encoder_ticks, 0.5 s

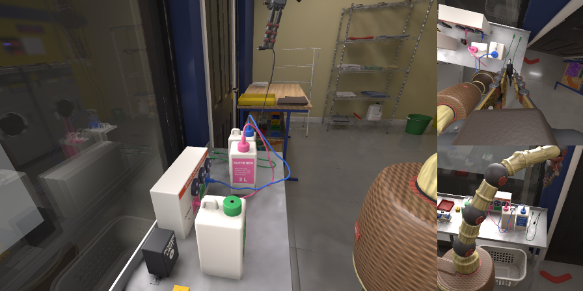R joints 36 19 4 69 9 83 -62, 579 -338 540, 16 8 -98, 43 -91 0, 14. Torso joints 293. Camera 383 574 539, 39 -81 -44, -91 -41 -5
2455,2266,2088,2832,2156,2995,1347,14,293

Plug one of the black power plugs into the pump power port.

2455,2266,2088,2832,2156,2996,1347,0,293
